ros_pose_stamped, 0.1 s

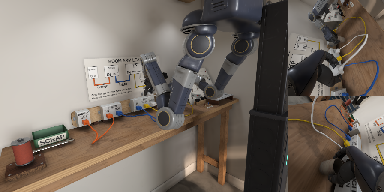R 552 -95 940, 24 0 -97, 1 100 0, 50, tips 15 13 125, 24 78 126, 7 78 126, -10 40 66, -21 39 59. L 443 172 1063, 44 16 -88, -33 94 0, 25, tips 15 -25 124, 23 -66 126, 6 -66 125, -10 -43 56, -22 -42 51. Base. Camera -287 755 1250, 78 -59 -21, -61 -79 -6
right_pose: {position: {x: 0.5519, y: -0.0954, z: 0.9395}, orientation: {x: 0.007, y: 0.993, z: 0.000, w: 0.121}}
right_gripper: {position: 0.0502}
right_thumb: {thumb_x: 0.0152, thumb_y: 0.0127, thumb_z: 0.1246}
right_index: {index_x: 0.0237, index_y: 0.0776, index_z: 0.1255}
right_middle: {middle_x: 0.0065, middle_y: 0.0782, middle_z: 0.1257}
right_ring: {ring_x: -0.0099, ring_y: 0.0398, ring_z: 0.0659}
right_little: {little_x: -0.0212, little_y: 0.0394, little_z: 0.0591}
left_pose: {position: {x: 0.4429, y: 0.1723, z: 1.0625}, orientation: {x: -0.162, y: 0.957, z: 0.043, w: 0.239}}
left_gripper: {position: 0.0254}
left_thumb: {thumb_x: 0.0148, thumb_y: -0.0254, thumb_z: 0.1241}
left_index: {index_x: 0.0227, index_y: -0.0656, index_z: 0.1255}
left_middle: {middle_x: 0.0063, middle_y: -0.0661, middle_z: 0.1250}
left_ring: {ring_x: -0.0102, ring_y: -0.0432, ring_z: 0.0560}
left_little: {little_x: -0.0220, little_y: -0.0423, little_z: 0.0508}
base: {forward: 0.0000, left: 0.0000, turn_left: 0.000}

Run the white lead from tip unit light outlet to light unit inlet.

right_pose: {position: {x: 0.5519, y: -0.0954, z: 0.9395}, orientation: {x: 0.008, y: 0.993, z: 0.000, w: 0.121}}
right_gripper: {position: 0.0337}
right_thumb: {thumb_x: 0.0152, thumb_y: 0.0232, thumb_z: 0.1236}
right_index: {index_x: 0.0230, index_y: 0.0732, index_z: 0.1250}
right_middle: {middle_x: 0.0065, middle_y: 0.0739, middle_z: 0.1246}
right_ring: {ring_x: -0.0099, ring_y: 0.0398, ring_z: 0.0630}
right_little: {little_x: -0.0210, little_y: 0.0393, little_z: 0.0566}
left_pose: {position: {x: 0.4429, y: 0.1722, z: 1.0626}, orientation: {x: -0.162, y: 0.956, z: 0.042, w: 0.239}}
left_gripper: {position: 0.0101}
left_thumb: {thumb_x: 0.0154, thumb_y: -0.0374, thumb_z: 0.1211}
left_index: {index_x: 0.0218, index_y: -0.0586, index_z: 0.1236}
left_middle: {middle_x: 0.0059, middle_y: -0.0611, middle_z: 0.1238}
left_ring: {ring_x: -0.0108, ring_y: -0.0430, ring_z: 0.0559}
left_little: {little_x: -0.0213, little_y: -0.0415, little_z: 0.0515}
base: {forward: 0.0001, left: -0.0001, turn_left: -0.001}
